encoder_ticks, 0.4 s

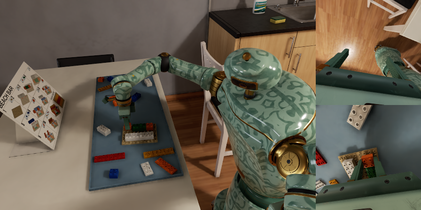R joints 123 56 -98 98 -119 110 17, 587 -317 48, -1 0 -100, -19 -98 0, 30. L joints 53 141 -23 126 163 -94 35, 352 433 194, 0 0 -100, 0 -100 0, 110. Torso joints 97. Base. Camera 657 638 792, -19 -81 -56, -97 26 -5
3452,2690,937,3164,689,3301,2239,30,2649,3656,1784,3478,3906,976,2446,110,97,0,0,2048

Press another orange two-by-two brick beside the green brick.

3445,2698,938,3177,687,3294,2250,20,2648,3656,1785,3478,3905,977,2446,110,97,0,0,2048
